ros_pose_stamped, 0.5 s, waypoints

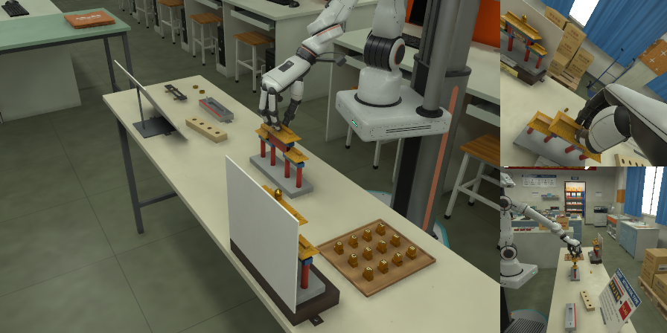R 500 289 186, 8 2 -100, 96 26 8, 7, tips 21 49 176, 33 77 178, 9 79 177, -14 61 80, -31 59 72. Base. Camera 788 1483 781, -14 -84 -52, -98 18 -2
pose: {position: {x: 0.4997, y: 0.2894, z: 0.1857}, orientation: {x: 0.606, y: 0.795, z: 0.032, w: 0.023}}
gripper: {position: 0.0071}
thumb: {thumb_x: 0.0212, thumb_y: 0.0493, thumb_z: 0.1764}
index: {index_x: 0.0334, index_y: 0.0767, index_z: 0.1779}
middle: {middle_x: 0.0089, middle_y: 0.0788, middle_z: 0.1773}
ring: {ring_x: -0.0143, ring_y: 0.0613, ring_z: 0.0798}
little: {little_x: -0.0310, little_y: 0.0591, little_z: 0.0723}
base: {forward: 0.0000, left: 0.0000, turn_left: 0.000}

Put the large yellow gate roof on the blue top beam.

pose: {position: {x: 0.4993, y: 0.2893, z: 0.1840}, orientation: {x: 0.606, y: 0.794, z: 0.032, w: 0.022}}
gripper: {position: 0.0208}
thumb: {thumb_x: 0.0209, thumb_y: 0.0413, thumb_z: 0.1766}
index: {index_x: 0.0333, index_y: 0.0859, index_z: 0.1781}
middle: {middle_x: 0.0091, middle_y: 0.0867, middle_z: 0.1774}
ring: {ring_x: -0.0143, ring_y: 0.0603, ring_z: 0.0817}
little: {little_x: -0.0310, little_y: 0.0580, little_z: 0.0743}
base: {forward: 0.0001, left: -0.0002, turn_left: 0.000}
